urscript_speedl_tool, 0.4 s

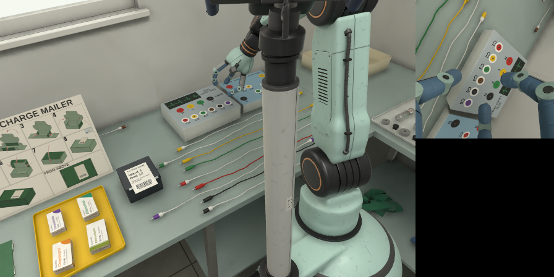R 27 532 902, -50 86 13, -50 -41 77, 52, tips 0 -40 147, 27 16 147, -27 15 147. Base. Camera 785, -4 65 76, 100 6 0

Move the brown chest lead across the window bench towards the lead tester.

speedl(in_tool([0.090, 0.096, 0.153, -0.13, 0.25, 1.05]), a=5)
rq_move(206)
set_thumb([0.000, 0.028, 0.000])
set_index([-0.010, -0.006, -0.001])
set_middle([0.010, -0.006, -0.001])
set_base([0.000, 0.000, 0.000])
